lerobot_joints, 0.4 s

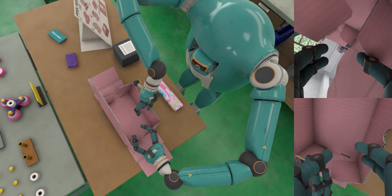R joints 125 40 -101 109 -102 56 86, 484 40 906, 35 18 -92, -88 -26 -39, 40, tips 0 -25 145, 12 26 147, -12 37 147. L joints 60 57 -43 78 -36 60 28, 547 120 894, 3 -96 -26, 89 15 -43, 43, tips 0 29 145, 12 -31 147, -12 -31 147. Torso joints 431. Base. Camera 653 271 1678, -26 -32 -91, -84 54 5
{"right_j1.pos": 125.3, "right_j2.pos": 39.7, "right_j3.pos": -101.1, "right_j4.pos": 109.3, "right_j5.pos": -102.4, "right_j6.pos": 56.0, "right_j7.pos": 85.7, "right_grip.pos": 32, "right_thumb_x.pos": 0.0, "right_thumb_y.pos": -25.2, "right_thumb_z.pos": 145.2, "right_index_x.pos": 11.5, "right_index_y.pos": 25.9, "right_index_z.pos": 146.7, "right_middle_x.pos": -11.5, "right_middle_y.pos": 37.5, "right_middle_z.pos": 146.6, "left_j1.pos": 59.8, "left_j2.pos": 57.2, "left_j3.pos": -42.9, "left_j4.pos": 77.9, "left_j5.pos": -36.3, "left_j6.pos": 60.3, "left_j7.pos": 28.3, "left_grip.pos": 34, "left_thumb_x.pos": 0.0, "left_thumb_y.pos": 29.4, "left_thumb_z.pos": 145.0, "left_index_x.pos": 11.5, "left_index_y.pos": -30.6, "left_index_z.pos": 146.9, "left_middle_x.pos": -11.5, "left_middle_y.pos": -30.9, "left_middle_z.pos": 147.1, "t1.pos": 431.0, "forward.pos": 0.0, "left.pos": 0.0, "turn_left.pos": 0.0}

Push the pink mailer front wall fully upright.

{"right_j1.pos": 122.4, "right_j2.pos": 36.2, "right_j3.pos": -99.4, "right_j4.pos": 118.1, "right_j5.pos": -114.9, "right_j6.pos": 59.6, "right_j7.pos": 115.4, "right_grip.pos": 24, "right_thumb_x.pos": 0.0, "right_thumb_y.pos": -23.3, "right_thumb_z.pos": 144.8, "right_index_x.pos": 11.5, "right_index_y.pos": 22.2, "right_index_z.pos": 146.2, "right_middle_x.pos": -11.5, "right_middle_y.pos": 28.1, "right_middle_z.pos": 146.2, "left_j1.pos": 59.6, "left_j2.pos": 56.3, "left_j3.pos": -43.4, "left_j4.pos": 76.2, "left_j5.pos": -36.4, "left_j6.pos": 60.9, "left_j7.pos": 28.0, "left_grip.pos": 43, "left_thumb_x.pos": 0.0, "left_thumb_y.pos": 39.8, "left_thumb_z.pos": 146.5, "left_index_x.pos": 11.5, "left_index_y.pos": -30.7, "left_index_z.pos": 146.8, "left_middle_x.pos": -11.5, "left_middle_y.pos": -31.0, "left_middle_z.pos": 147.1, "t1.pos": 430.8, "forward.pos": 0.1, "left.pos": 0.0, "turn_left.pos": 0.0}
